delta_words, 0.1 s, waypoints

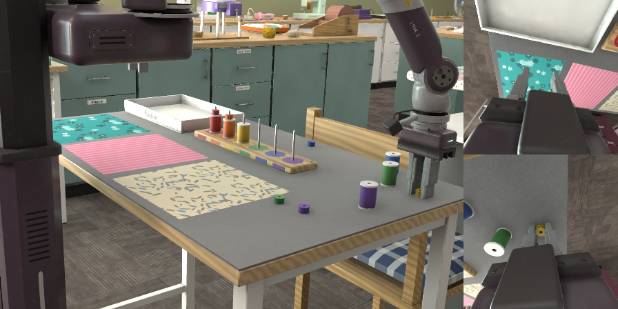R 374 365 1064, 0 100 0, 59 0 -81, 19. L -250 218 1609, 0 100 0, 59 0 -80, 46. Base. Camera 378, 1 28 96, 100 -3 0

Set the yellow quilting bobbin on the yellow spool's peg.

R up 60 tipaway 0 close 2 L away 1 ccw 1 B501500500
